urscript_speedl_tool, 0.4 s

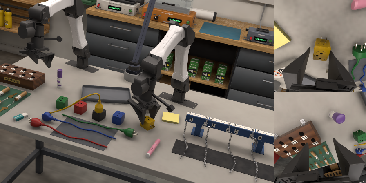R -366 697 1579, 0 100 -10, 86 -5 -50, 75. L 147 787 1313, -7 99 8, -74 1 -67, 58. Camera 819, 6 45 89, 99 -13 0

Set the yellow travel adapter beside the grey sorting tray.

speedl(in_tool([0.000, 0.000, 0.000, 0.00, 0.00, 0.00]), a=5) # right
rq_move(0) # right
speedl(in_tool([0.002, 0.013, 0.017, -0.04, 0.00, 0.00]), a=5) # left
rq_move(58) # left
